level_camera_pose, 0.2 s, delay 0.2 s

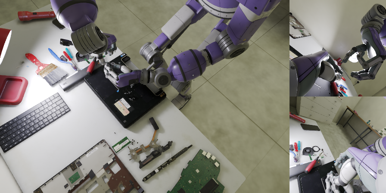R -100 633 485, 5 100 -5, 24 3 97, 34, tips 15 22 124, 24 71 125, 7 72 126, -10 40 66. L -95 681 482, -80 2 60, 60 5 80, 0, tips 15 -42 124, 23 -50 125, 6 -50 125, -10 -40 64. Base. Camera 788, 7 89 45, 100 -8 0
R475658371505600495524503597034t500500500i500500500m500500500r500500500 L476670370420502560560505580000t500500500i500500500m500500500r500500500 B500500500

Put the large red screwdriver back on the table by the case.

R475658371505600495526503597034i500501500r500500499 L478670369420502560560505580000t500497499i500502499m500501499r500499497
